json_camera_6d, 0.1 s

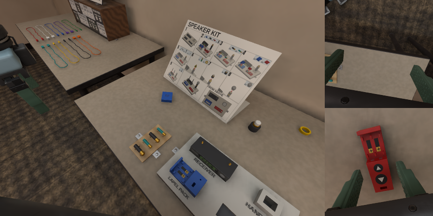R 714 218 386, 0 67 75, -54 -63 56, 56. L -319 -33 351, 0 67 74, -66 -56 50, 110. Base. Camera 481, 0 -66 -75
{"right": {"position": [0.714, 0.218, 0.386], "rotation": [-0.841, 0.404, -0.360, -0.541, -0.627, 0.561], "gripper": 0.056}, "left": {"position": [-0.319, -0.033, 0.351], "rotation": [-0.753, 0.490, -0.439, -0.658, -0.560, 0.503], "gripper": 0.110}, "base": [0.000, 0.000, 0.000]}

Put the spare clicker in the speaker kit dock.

{"right": {"position": [0.713, 0.230, 0.399], "rotation": [-0.841, 0.404, -0.360, -0.541, -0.626, 0.561], "gripper": 0.056}, "left": {"position": [-0.319, -0.033, 0.351], "rotation": [-0.753, 0.490, -0.439, -0.658, -0.560, 0.503], "gripper": 0.110}, "base": [0.000, 0.000, 0.000]}
